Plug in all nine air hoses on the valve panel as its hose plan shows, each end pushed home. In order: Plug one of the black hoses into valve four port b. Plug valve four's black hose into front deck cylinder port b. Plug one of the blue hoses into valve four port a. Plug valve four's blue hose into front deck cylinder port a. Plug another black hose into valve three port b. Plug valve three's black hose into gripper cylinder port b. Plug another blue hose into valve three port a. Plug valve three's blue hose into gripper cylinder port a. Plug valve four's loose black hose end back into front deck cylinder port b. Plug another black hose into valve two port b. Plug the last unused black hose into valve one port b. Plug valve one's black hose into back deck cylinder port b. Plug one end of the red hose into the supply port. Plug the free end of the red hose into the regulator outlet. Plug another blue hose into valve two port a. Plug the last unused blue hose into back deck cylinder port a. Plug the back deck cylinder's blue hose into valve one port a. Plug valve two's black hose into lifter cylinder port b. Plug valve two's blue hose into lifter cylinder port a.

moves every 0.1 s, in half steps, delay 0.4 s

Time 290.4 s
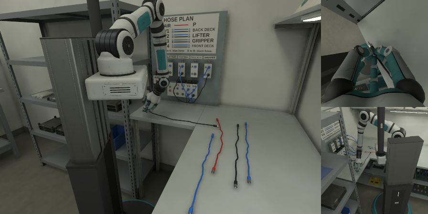C522 R473616537450585517580553473012t500487647i512496646m510511647r490511647l488496646e491466498

R500496497m495499498r505498498
hold
hold
Rm495499498r505498498
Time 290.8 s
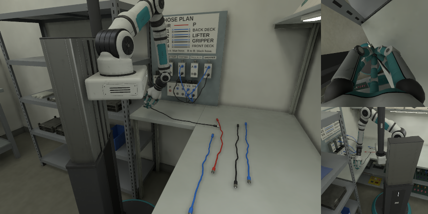C522 R474610536450585517580553473012t500487647i512496646m509511648r491511648l488496647e491461495

Rr506498498
Rm494498497r506498497
hold
Rr506498497
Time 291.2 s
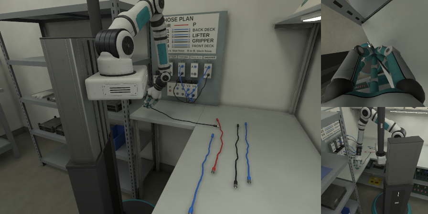C522 R474610536450585517580553473012t500487647i512496646m509511647r491511647l488496647e491461495

hold
Rm493498497
Rt500501499
Rr507498497
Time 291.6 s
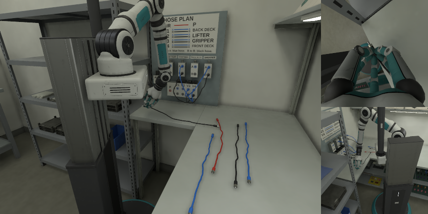C522 R474610536450585517580553473011t500487647i512496646m509511647r491511647l488496647e491461495

hold
Rm492498497
hold
hold
Rm492498497
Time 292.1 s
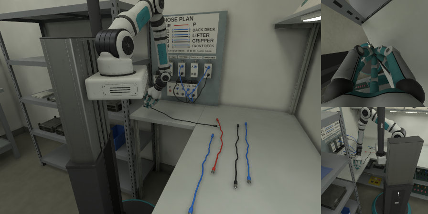C522 R474610536450585517580553473011t500487646i512496646m509511647r492511647l488496647e491461495

Rr508497497
hold
Rm491498497
Rr508497496
hold
Rm491498496
hold
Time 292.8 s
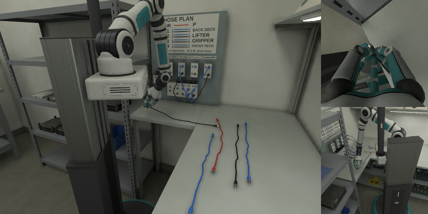C522 R474610536450585517580553473010t500487646i512496646m509511647r492511647l488496647e491461495

R499494494500502497500r509498496
R499482484498506493500
R499468474496512489500m491498496
R501454466495518484500
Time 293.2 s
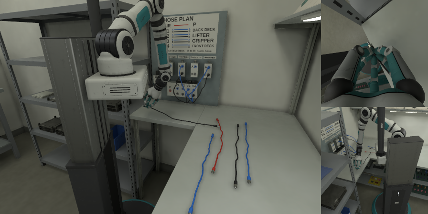C522 R474610536450585517580553473010t500487646i512496646m508510647r492510647l488496647e491461495

R501444458494522481500m490498496
R502438454494526478500
R505440459496526475500r510498495
R510448473497526473500t500500501
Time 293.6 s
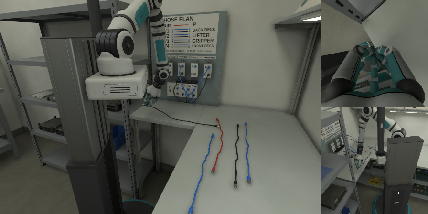C522 R475604532458589518582546464010t500487646i512496646m508510647r492510647l488496647e487452490

R518458489500526473500
R526466505503524472500
R526476512504522478500m490498496
R516486512504516485500t500501499
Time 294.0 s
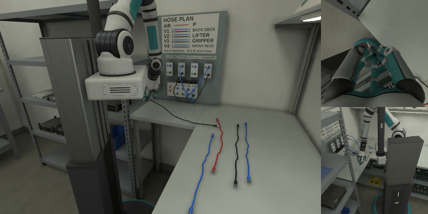C522 R478591524480595522579529447010t500487647i512496646m508510647r492511647l488496647e477436477

R511494508502508491500
R505498504501504496500r511497495
R501500498m490498495
hold
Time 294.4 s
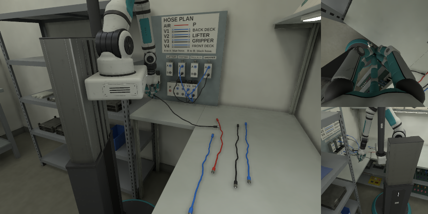C522 R483586526498596527574519436010t500487647i512496646m508510647r491511647l488496647e472432472

R500500497r512497495
hold
hold
hold
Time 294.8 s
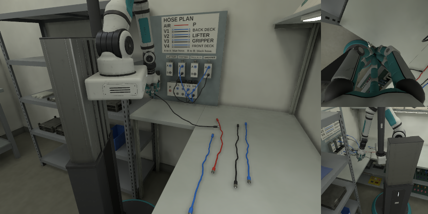C522 R484586527502596527573517434010t500487647i512496646m508510647r492511647l488496647e471431472

hold
hold
hold
Rr512496495
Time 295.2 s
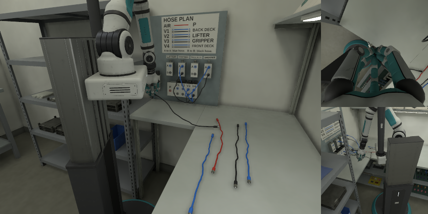C522 R484586527502596527573517434010t500487647i512496646m508511647r492511647l488496647e471431472

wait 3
R507498508502506497500r512496495
R517498520504510491500m488498496
R523500530505514486500
R528500533505516486500
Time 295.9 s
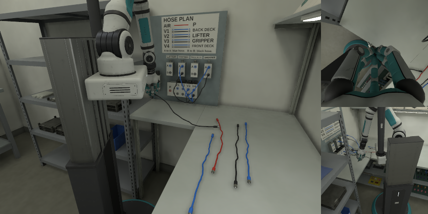C522 R484586527502596527573517434010t500487647i513496646m508510647r492511647l488496647e471431472

R530498537506518485500
R537496545509524482500
R540498550510526480500m487498495
R541498553510526480500
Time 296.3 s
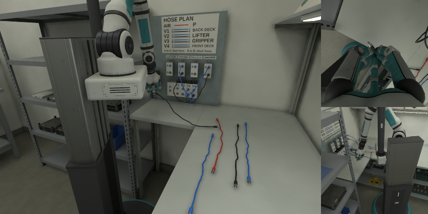C522 R488586533511595530568515428010t500487647i513496646m509510647r493511647l488496647e470433475

R541500553510528480500r511496494
R542504551510528480500m487498494
R541508548512528481500
R538510546513528480500m487499494
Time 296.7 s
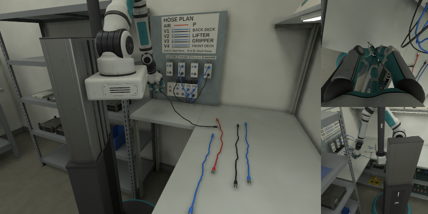C522 R497585544529590532556511418010t500487647i513496646m508510647r493510647l488496647e469438481

R539516544513526480500
R539524541512526481500
R537532537512528481500
R537540535512528481500
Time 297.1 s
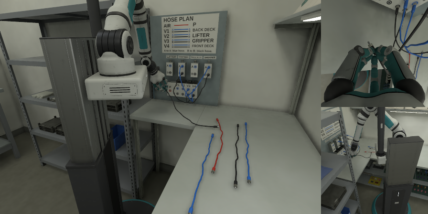C522 R507587556548582530538511408009t500487647i513496646m508510647r492510647l487496647e468446491

R541544535513526482500m486499495
R547548537518526483500
R553546537518524486500
R555542536519518492500t500499500
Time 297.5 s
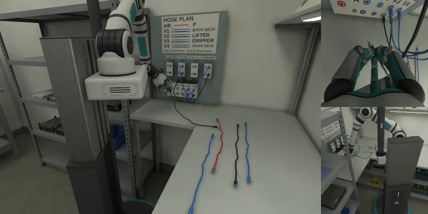C522 R516593565565572525520515403009t500487647i513496646m508510646r492510647l487496647e468461502

R552532534516510495500t500499500
R541520525512506497500t500501500m486500494
R526510519t500501500
R513504512504500498500
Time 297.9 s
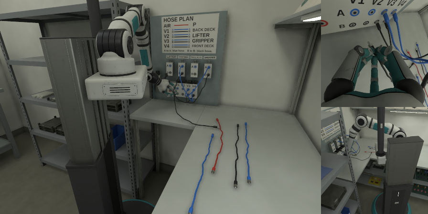C522 R527603574577561519503526403009t500487647i513496646m508510647r492510647l487496647e471479510

R506502509m486500495
hold
hold
R500498497
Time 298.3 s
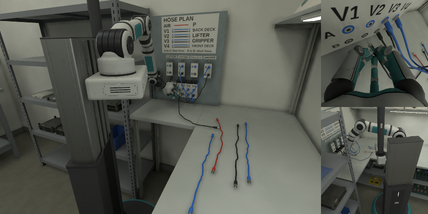C522 R534607579579558520500533405010t500487647i513496646m508510646r492511647l487496647e474485511

hold
Rr512496494
Rm485500495
hold
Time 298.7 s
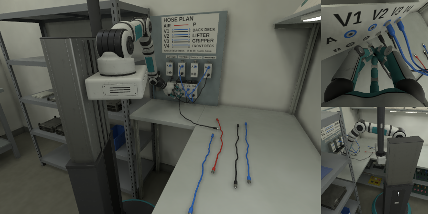C522 R535608581579558521500533406010t500487647i513496646m508510647r492511647l487496647e474487512

hold
hold
R503496502499500502500
R507496508
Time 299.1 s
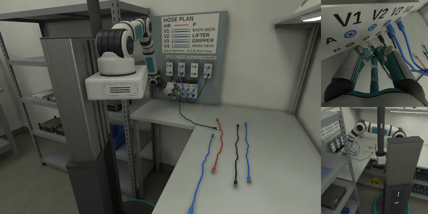C522 R535608581579558521500534406010t500487647i513496646m508510647r492511647l487496647e474487512

R504498508
R502498504500498500500r513495493
R502496504m486500494
R502496504500500500500
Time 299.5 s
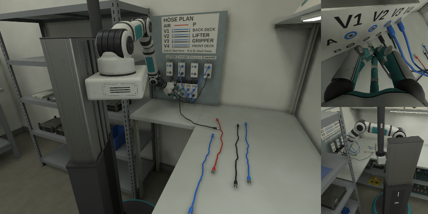C522 R536608582579558520500533406010t500487647i513496646m507510647r492511647l487496647e474487512

R502498504
R502498504501498498500
R503498500509488494500r513494493
R501496496519478492500
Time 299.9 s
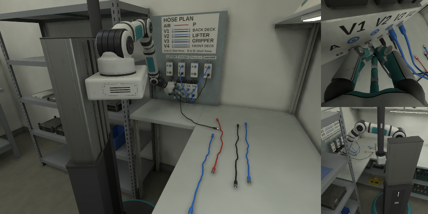C522 R537608583578559521500533406010t500487647i513496646m508511647r492511647l487496647e475488512

R499496494524474491500r513493493
R499498494524472491500m485498494r513492493
R498500496523472490500
R498500496523472490500m485497494r513491492
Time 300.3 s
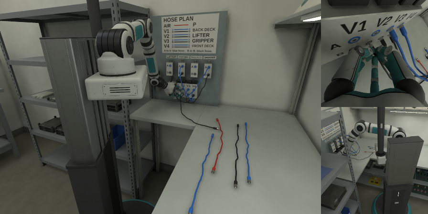C522 R537608584578554531509539408011t500487647i513496646m508512647r492512647l487496647e476487511

R500498497526472489500
R501498498526472489500
R501498498526470489500m485496493r513490492
R500498500523472490500r513490491
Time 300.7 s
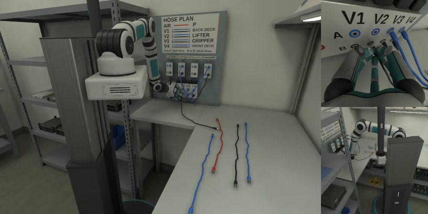C522 R536608583573542554530552420012t500487647i513496646m508512647r492513647l487496647e480487510

R500498503515482494500r512489491
Rm485496493
Rm485496493r513490491
hold
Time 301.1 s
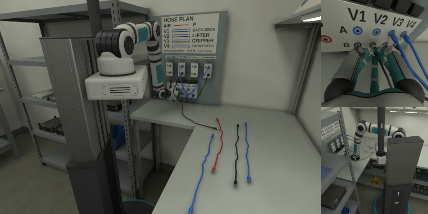C522 R536608582564528572546561436011t500487647i513496646m508512647r492512647l487496647e485492510

Rm486497493r513490491
hold
R503494510
R505492514m487498494
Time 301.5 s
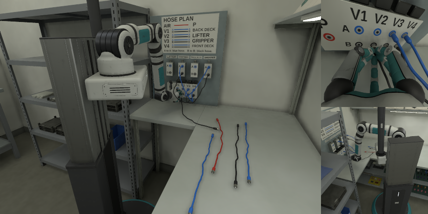C522 R536608582561524576550562440009t500487647i513496646m507510646r492511647l487496647e488495509

R505490516r514491492
R506490522
R507490525m487499495
R508490526
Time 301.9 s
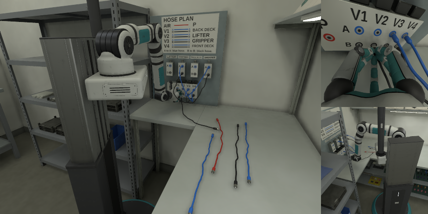C522 R536608583561524576550562440009t500487647i513496646m506509646r492510646l487496647e488495509

R507492520m487499495r514491492
Rm487498496
R504490521
Rm487498496
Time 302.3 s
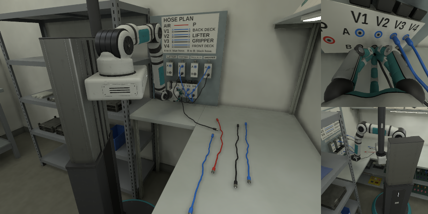C522 R537608584561524575550562440009t500487647i513496646m507510646r492511646l487496647e488495509

hold
hold
Rr514489491
R506492519
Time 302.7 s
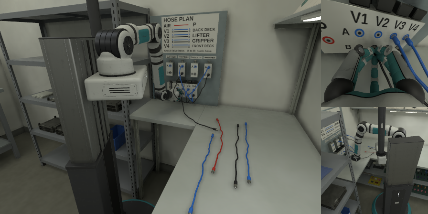C522 R537607584561525575550562439010t500487647i513496646m508511646r492511647l487496647e488495509

R505494514
R502494507
R499496502
R498496496
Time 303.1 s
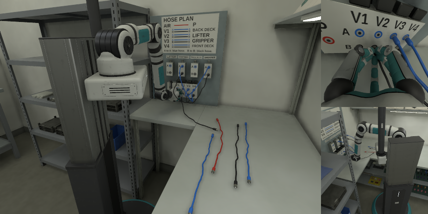C522 R537608584561525575550562439010t500487647i513496646m508511647r492511647l487496647e488495509

R498496496
R498496496
R498496496m487500495
hold
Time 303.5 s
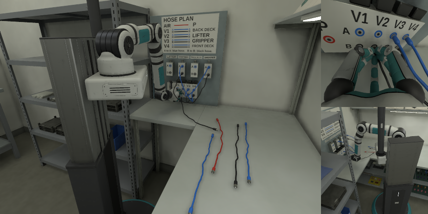C522 R536608583561524576550562440009t500487647i513496646m508509647r492511647l487496647e488495509

hold
Rm487501495
Rm487501496r513490490
hold
